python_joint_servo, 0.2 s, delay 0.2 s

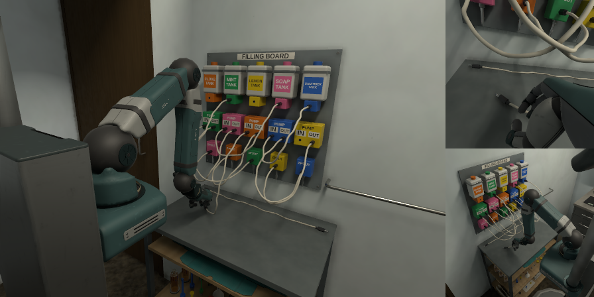R joints -7 54 133 -50 44, 491 84 57, 18 44 -88, 89 -46 -5, 6, tips 18 32 107, 18 62 108, 6 43 74. Torso joints 803. Base. Camera -251 -489 591, 82 50 -28, 53 -85 3
arm.servo_j([-0.114, 0.941, 2.328, -0.877, 0.767])
arm.gripper.move(0.006)
arm.move_thumb(0.018, 0.032, 0.107)
arm.move_index(0.018, 0.062, 0.108)
arm.move_middle(0.006, 0.043, 0.074)
torso.move(0.803)
base.move(0.000, 0.000, 0.000)

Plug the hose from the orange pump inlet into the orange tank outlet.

arm.servo_j([-0.098, 1.073, 2.112, -0.845, 0.768])
base.move(0.000, 0.000, 0.001)
